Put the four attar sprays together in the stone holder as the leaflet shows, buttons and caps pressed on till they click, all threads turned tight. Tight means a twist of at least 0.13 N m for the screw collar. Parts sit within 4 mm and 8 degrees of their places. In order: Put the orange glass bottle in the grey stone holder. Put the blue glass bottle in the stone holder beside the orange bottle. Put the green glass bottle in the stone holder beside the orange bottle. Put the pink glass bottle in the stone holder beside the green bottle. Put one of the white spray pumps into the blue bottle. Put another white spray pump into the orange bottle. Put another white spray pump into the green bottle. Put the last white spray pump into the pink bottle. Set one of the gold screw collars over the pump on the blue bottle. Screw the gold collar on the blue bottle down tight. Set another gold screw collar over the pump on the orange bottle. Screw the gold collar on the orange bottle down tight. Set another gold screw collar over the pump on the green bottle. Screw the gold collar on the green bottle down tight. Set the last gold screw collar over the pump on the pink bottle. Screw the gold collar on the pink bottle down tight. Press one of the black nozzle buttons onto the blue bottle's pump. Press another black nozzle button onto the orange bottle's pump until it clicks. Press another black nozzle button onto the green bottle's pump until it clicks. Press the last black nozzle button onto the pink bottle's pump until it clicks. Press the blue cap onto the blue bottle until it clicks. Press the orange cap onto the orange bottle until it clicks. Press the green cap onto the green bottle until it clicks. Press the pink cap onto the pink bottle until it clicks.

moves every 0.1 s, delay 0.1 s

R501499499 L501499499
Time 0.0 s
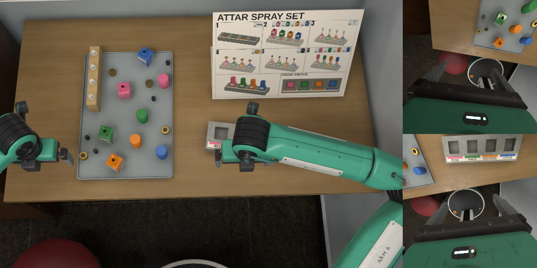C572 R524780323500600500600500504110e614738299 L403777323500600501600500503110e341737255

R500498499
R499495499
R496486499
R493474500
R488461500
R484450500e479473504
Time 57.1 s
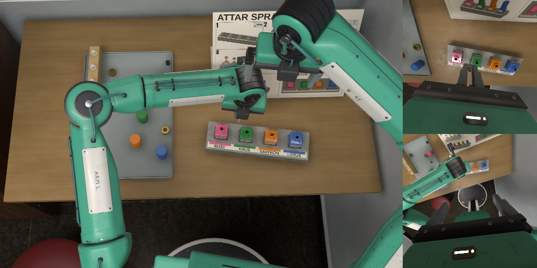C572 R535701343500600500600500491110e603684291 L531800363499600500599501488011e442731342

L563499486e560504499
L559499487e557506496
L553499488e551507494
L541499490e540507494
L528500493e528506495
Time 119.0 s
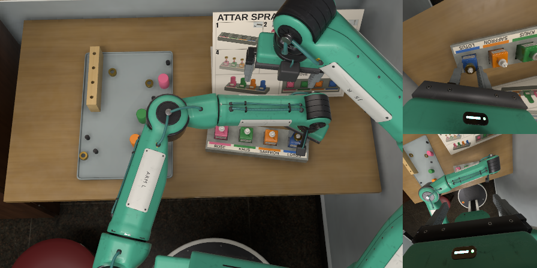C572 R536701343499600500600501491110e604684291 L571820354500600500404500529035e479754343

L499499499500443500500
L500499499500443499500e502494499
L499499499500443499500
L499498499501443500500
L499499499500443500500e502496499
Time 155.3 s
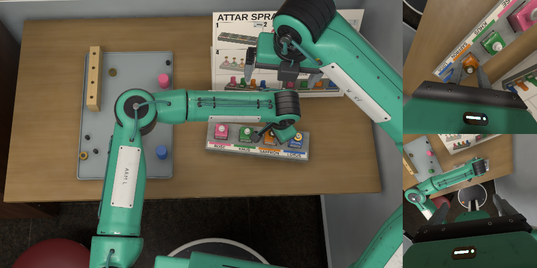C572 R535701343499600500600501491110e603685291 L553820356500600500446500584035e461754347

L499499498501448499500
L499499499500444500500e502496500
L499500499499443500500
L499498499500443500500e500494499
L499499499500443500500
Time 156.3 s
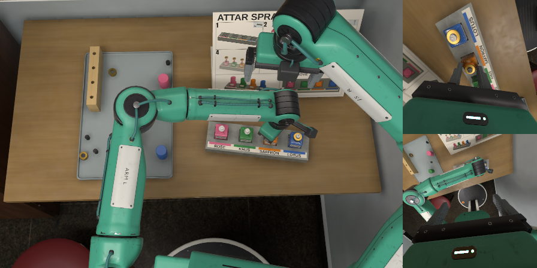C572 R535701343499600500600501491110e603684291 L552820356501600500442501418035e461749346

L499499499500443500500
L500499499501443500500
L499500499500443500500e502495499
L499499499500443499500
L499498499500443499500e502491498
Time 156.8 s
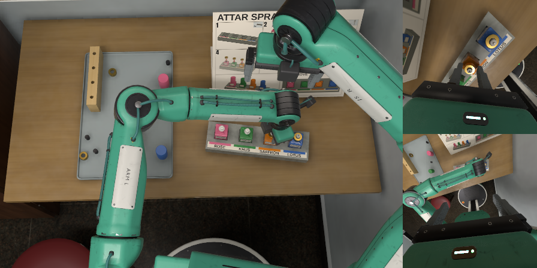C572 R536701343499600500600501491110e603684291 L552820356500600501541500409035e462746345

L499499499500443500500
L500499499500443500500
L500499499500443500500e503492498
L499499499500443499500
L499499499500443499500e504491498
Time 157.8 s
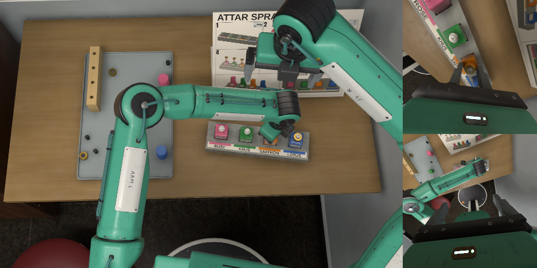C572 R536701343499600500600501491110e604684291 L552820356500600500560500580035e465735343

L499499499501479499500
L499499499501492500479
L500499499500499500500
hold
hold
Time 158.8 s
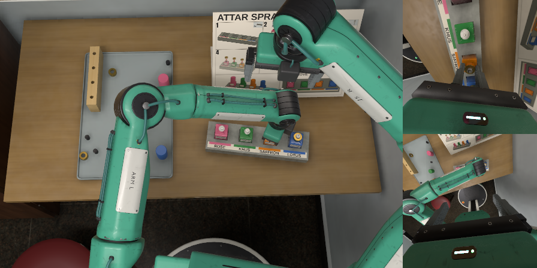C572 R536701343499600500600501491110e603684291 L552820356501600501547499588025e465734342

L499500499500556500500
L500499499500557500500
L500499499500557501500e498513503
L499500499500557501500
L499500499500557500500e498509502
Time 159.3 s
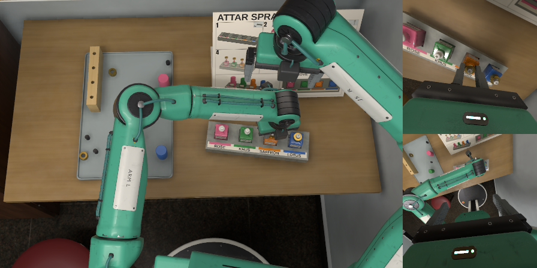C572 R535701343499600500600501491110e604684291 L552820356500600501600500508025e463741344

L499499499500557500500
L499499499500557500500
L499500499500557500500e499510502
L499500499500557500500
L499500499500557500500e499507501
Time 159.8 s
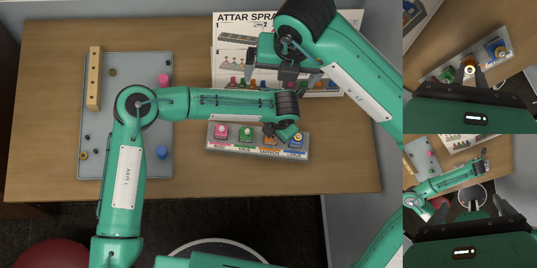C572 R536701343499600500600501491110e604684291 L552820356501600500557500418025e462745345

L499500499500557501500
L499500499501557501500
L499500499501557500500e499507501
L499500499500557500500
L499500499500557500500
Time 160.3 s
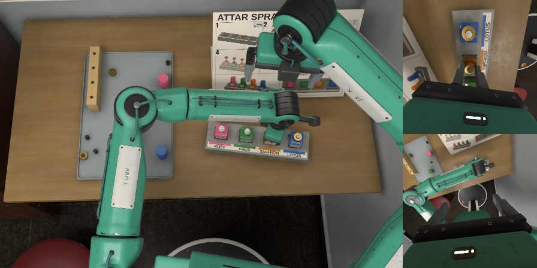C572 R536701343499600500600501491110e603684291 L552820356501600501459501409025e461749346

L499500499500557500500e499506501
L499500499500557501500
L499500499500557501500
L499500499500557500500e500508501
L499500500500557500500
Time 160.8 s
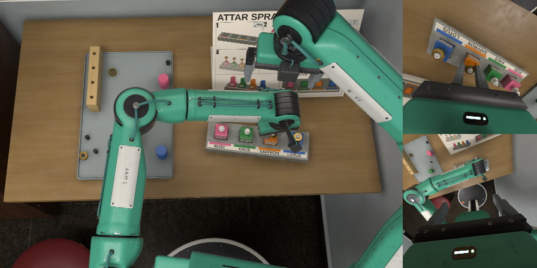C572 R536701343499600500600501491110e603684291 L552820356500600501401501490025e460752346

L499500500501557500500e500503500
L499500499501555500500
L499500499500548501500
L499500500500537501500
L499500500500521500500e500500500
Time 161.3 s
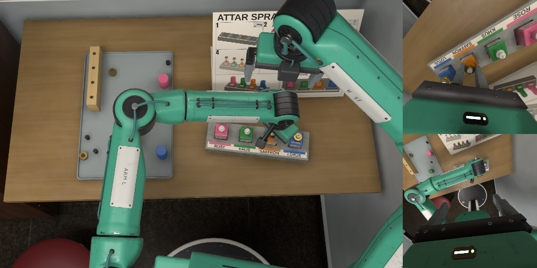C572 R536701343499600500600501491110e603685291 L552820356501600501437500578025e460755347

L499500499500508500510
hold
hold
hold
hold
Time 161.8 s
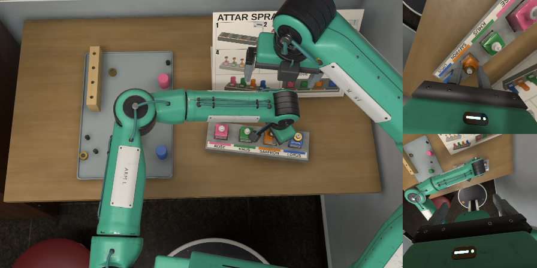C572 R536701344499600500600501491110e603685291 L552821356500600500453500588035e460754347

R499499498
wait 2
L500499500501486500500
L500498500501471499500
L500498499500458499500
L500499499500449499500e502497500
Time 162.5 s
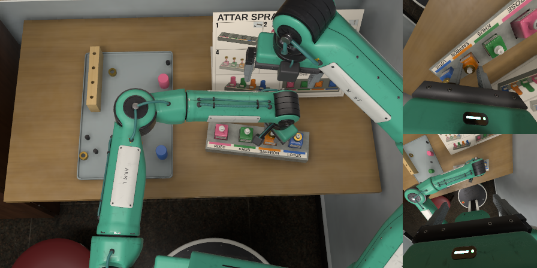C572 R535701343499600500600501491110e603685291 L552820356501600501436500577035e460754347

L500499499500445500500
L500499499500444500500e502494499
L500500499500444500500
L499499499500444500500
L499498499500444499500e501496500
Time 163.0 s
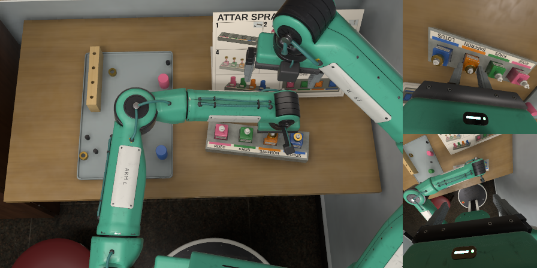C572 R536701343499600500600501491110e603685291 L553820356501600501401501489035e461752346

L499499499500444499500
L500499499500444499500e501494499
L500500499499444500500
L500498499500443500500
L500498499500444500500e501494499
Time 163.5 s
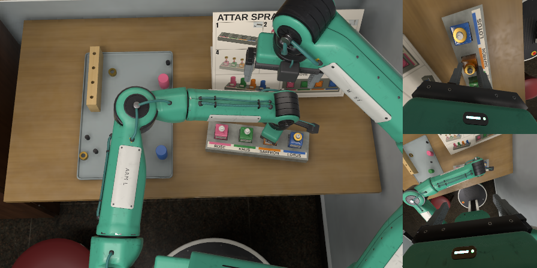C572 R535701343499600500600501491110e603685291 L553820356501600501457501410035e461749346

L499499499500444499500
L499499499500444499500e502493499
L499500499500444500500
L500499499500444500500
L499499499499444499500e502494499
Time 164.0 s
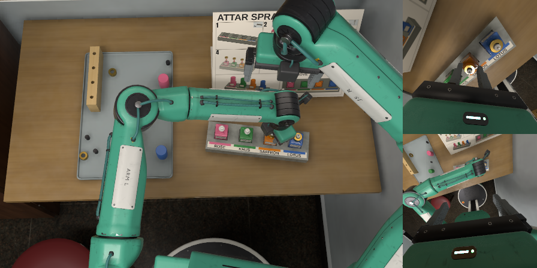C572 R535701343499600500600501491110e603684291 L553820356501600501555501417035e462746345

L499499499500445499500
L499499499500453500500
L500499499500463500500e503497499
L500499499500479499500
L499499499500493499479
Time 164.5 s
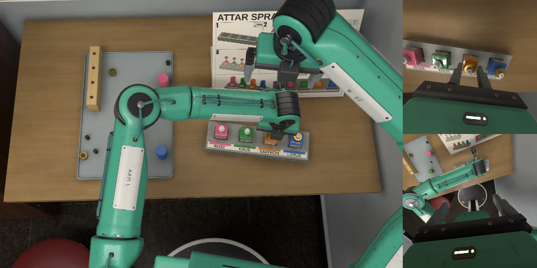C572 R535701343499600500600501491110e604684291 L553820356500600501600500495035e463742345

L499499499500499500500
hold
hold
L500499499500503500500
L499499499500514500500
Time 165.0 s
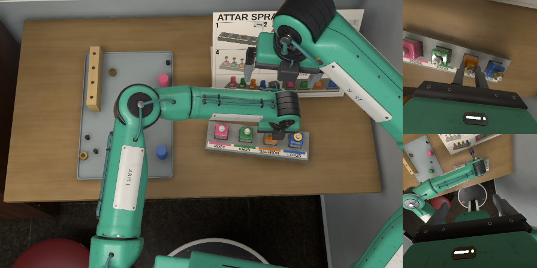C572 R535701343499600500600501491110e604684291 L553820356501600501600499498025e463742345

L499499499500528500500e499505501
L499499499500542500500
L500499499500551500500e500509502
L500499500501555500500
L500499500501556500500e498507501
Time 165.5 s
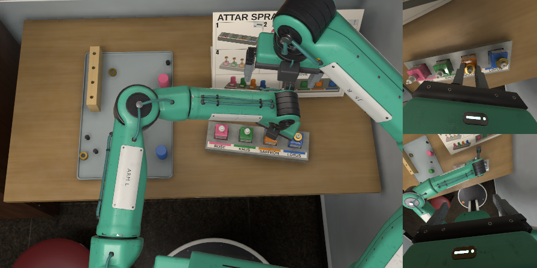C572 R535701343499600500600501491110e604684291 L553820356501600500583500444025e462745345

L499499499500556500500
L499499499501556501500
L499500500501556501500e500507501
L499500500501556500500
L500499500501556500500e500506501
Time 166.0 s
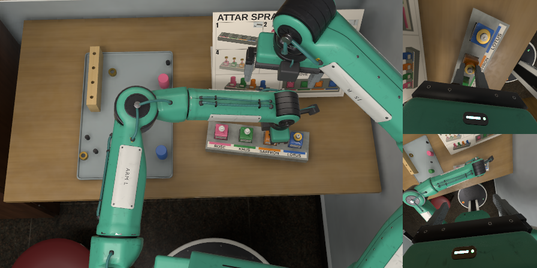C572 R535701343499600500600501491110e603684291 L552820356501600500485500401025e461749346

L500499500501557500500
L500499499501556500500e501506501
L500500499501556500500
L500499499501556500500e499503500
L500499499500557500500
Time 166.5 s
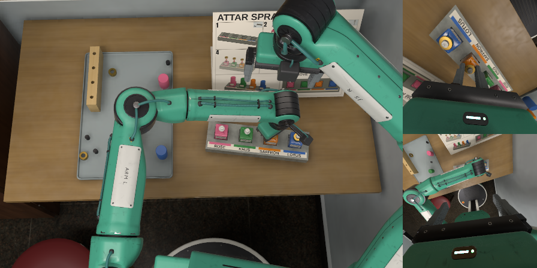C572 R535701343499600500600501491110e604684291 L553820356501600501412501452025e461752346

L500499499500557500500
L500499500501557500500e501506501
L500500499501557500500
L500500499500555500500e499503500
L500500499500548500500
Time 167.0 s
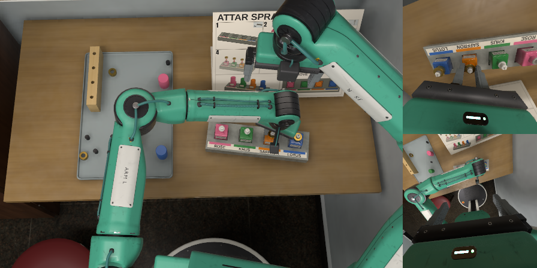C572 R535701343499600500600501491110e604684291 L553820357501600501413500550026e460754347

L500500499500537500500
L499500499500522500500
L499499499500508500510
L499499499500502500509
hold
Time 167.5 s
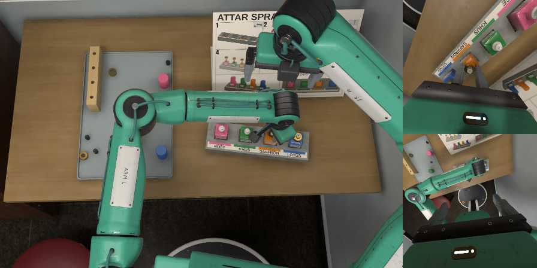C572 R535701343499600500600501491110e603684291 L553821356501600501452500588026e460755347

hold
hold
hold
hold
hold
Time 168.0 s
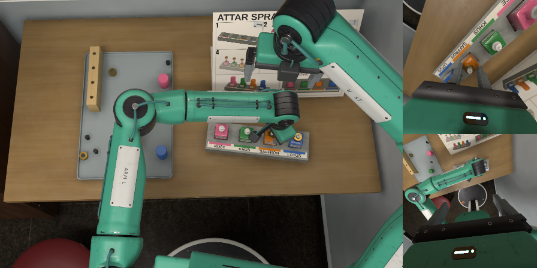C572 R535701343499600500600501491110e603684291 L553821356501600501452500588035e460755347

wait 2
L500497499500498500500
L500492499500495500500
L499482499500490500500
L498474500500483500507e500485499
L493474502500475500500e496483499
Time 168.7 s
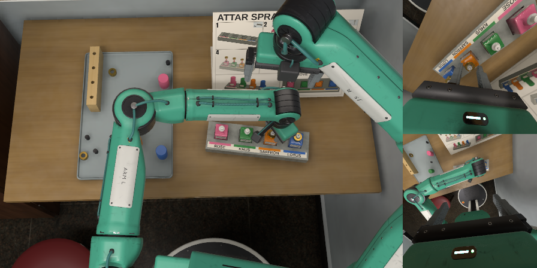C572 R535701343499600500600501491110e603684291 L552816356501600501443500582035e460753347

L486480506501468500500e489486499
L474489511500463500500e479493500
L464495515500461500500e469494499
L454498520500460500500e460496498
L448500522500460500500e458499497
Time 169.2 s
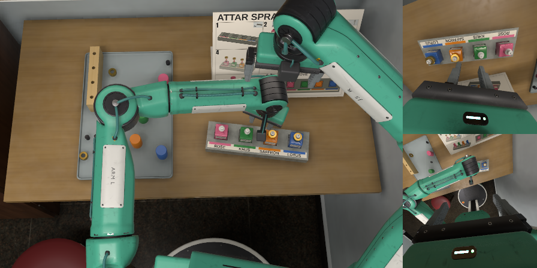C572 R535701344499600500600501491110e604684291 L540809362500600501406500533042e451746346

L444499524500460500500e456500495
L444499525500459501500e456498492
L444499525500459501500e458497490
L444499524500460500500e460499489
L444499524500460500500e462501488
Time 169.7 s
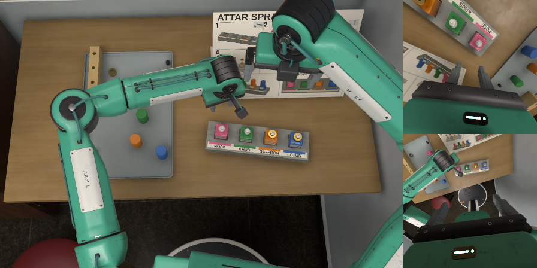C572 R535701343499600500600501491110e604684291 L511809376500600501408500460042e427745342

L444499525500460500500e466502488
L444499525500460501500e470502488
L444499524500460501500e472500487
L445499524500460500500
L445499525500460500500
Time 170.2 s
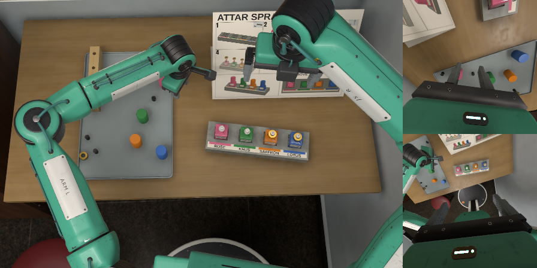C572 R535701343500600500600500491110e604684291 L481809389500600500459500409042e408745335

L445499525500460501500
L445499525501461501500e484500490
L445501524501464500500e486500491
L445504524501469500500
L446512523500476501500
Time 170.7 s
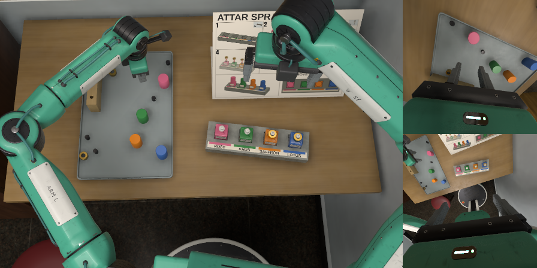C572 R535701343500600500600500491110e603684291 L452809403501600500527500404042e397746329

L450520522500483501500
L458527519500491500500e499515501
L467530515501497500500e501516503
L478528509501499501500e503514504
L488524504
